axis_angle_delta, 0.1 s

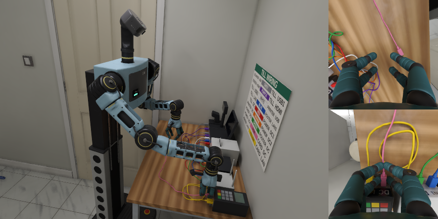R 558 -154 49, -5 -1 -100, -24 97 1, 0, tips 19 -5 130, 19 7 130, -19 13 131, -19 -12 130. L 278 193 93, 0 0 -100, -99 16 0, 27, tips 19 22 131, 19 -21 131, -19 -22 131, -19 21 131. Base. Camera 593 -904 798, -31 86 -41, 93 36 6

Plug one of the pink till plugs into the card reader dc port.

right position: -0.5 -0.2 1.6; rotation: 0.12 -0.99 0.00 1.3; gripper: 2.0; thumb: 0.0 -1.2 0.1; index: 0.0 1.3 0.1; middle: 0.0 0.5 0.1; ring: 0.0 -0.7 0.0
left position: -0.1 0.0 0.0; rotation: -0.04 0.09 0.99 0.3; gripper: 2.7; thumb: 0.0 0.0 0.0; index: 0.0 0.0 0.0; middle: 0.0 0.0 0.0; ring: 0.0 0.0 0.0
base: 0.0 0.0 0.0
